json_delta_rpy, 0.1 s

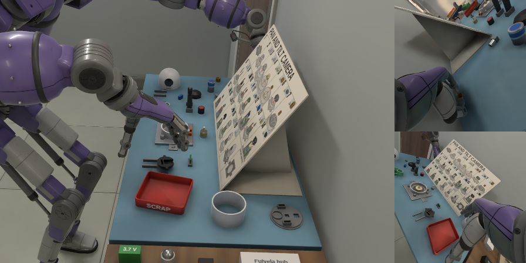R 464 -366 153, 0 -1 -100, 82 57 0, 96, tips 15 -12 123, 21 106 124, 4 106 125, -13 107 122. L 689 248 10, 24 6 -97, -25 97 0, 5, tips 17 -32 107, 18 -60 108, 6 -45 63, -10 -43 57. Base. Camera 643 -1013 633, -11 83 -55, 98 17 6

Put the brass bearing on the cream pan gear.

{"left": {"position": {"x": -5.7, "y": -2.6, "z": 11.2}, "rotation": {"roll": 0.1, "pitch": 0.0, "yaw": 1.0}, "grip": 0.01}}
